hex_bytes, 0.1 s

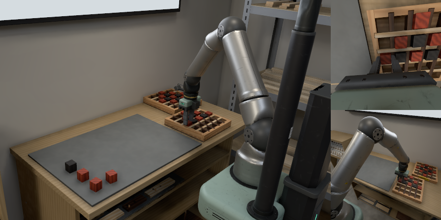R 153 675 1416, 1 100 0, 66 0 75, 30. Camera 1530, 3 40 91, 100 -6 0

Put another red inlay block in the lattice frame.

801800810800800800FD9
